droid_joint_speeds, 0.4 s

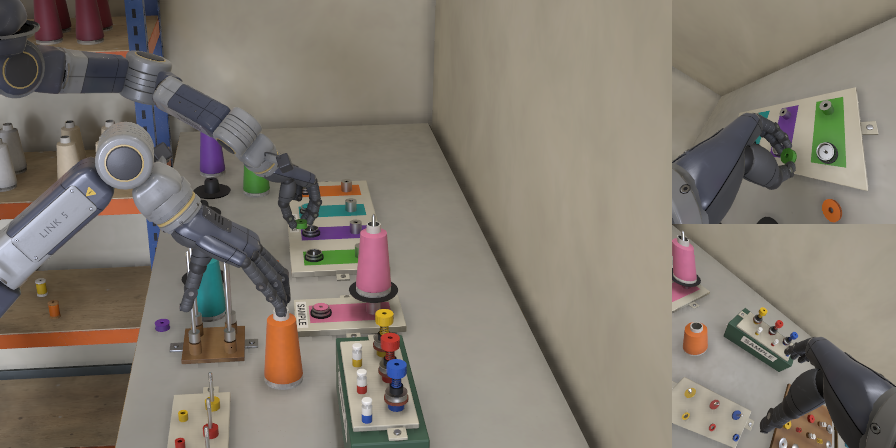R joints 74 65 -52 100 61 -92 7, 478 -405 1087, 0 0 -100, 100 -1 0, 96, tips 15 -12 123, 21 106 124, 4 106 125, -13 107 122, -28 104 102. L joints 39 73 -97 85 33 -79 90, 585 225 913, 3 3 -100, -83 -56 -4, 18, tips 15 -31 124, 23 -64 125, 6 -64 125, -10 -42 56, -22 -42 51. Torso joints 620. Base. Camera 530 -1515 1693, 6 91 -41, 100 -8 -1

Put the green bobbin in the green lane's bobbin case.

[0.00, 0.00, 0.00, 0.01, 0.00, -0.01, 0.00, 0.00, 0.000, 0.000, 0.000, 0.000, 0.000, 0.000, 0.000, 0.000, 0.000, 0.000, 0.000, 0.000, 0.000, 0.000, 0.000, -0.32, 0.00, 0.04, -0.24, 0.02, 0.09, -0.05, 0.96, 0.000, 0.000, 0.000, 0.000, 0.000, 0.000, 0.000, 0.000, 0.000, 0.000, 0.000, 0.000, 0.000, 0.000, 0.000, -0.001, 0.000, 0.000, 0.000]
